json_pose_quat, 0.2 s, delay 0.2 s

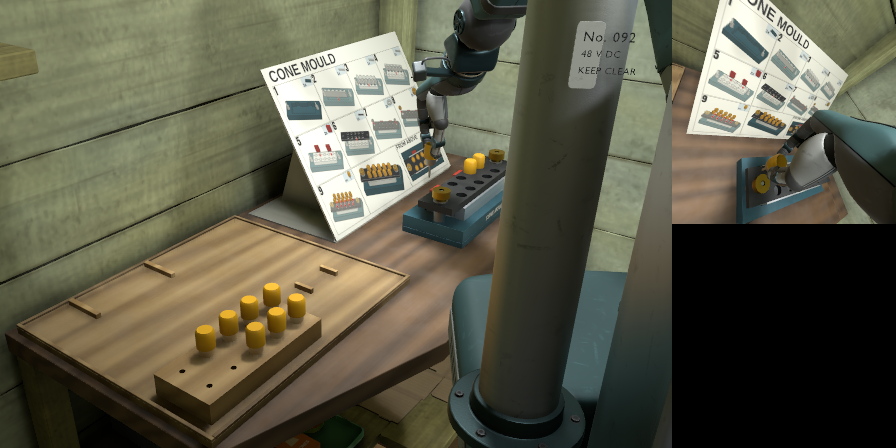R 593 206 161, -1 0 -100, 94 34 -1, 8, tips 15 30 124, 15 62 125, 7 45 62. Base. Camera -421 262 515, 89 8 -44, 10 -100 1
{"arm": {"position": [0.593, 0.206, 0.161], "rotation": [0.003, -0.576, -0.817, 0.005], "gripper": 0.008, "thumb": [0.015, 0.030, 0.124], "index": [0.015, 0.062, 0.125], "middle": [0.007, 0.045, 0.062]}, "base": [0.000, 0.000, 0.000]}

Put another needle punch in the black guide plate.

{"arm": {"position": [0.682, 0.157, 0.163], "rotation": [0.001, -0.625, -0.781, -0.001], "gripper": 0.000, "thumb": [0.017, 0.044, 0.120], "index": [0.017, 0.049, 0.121]}}
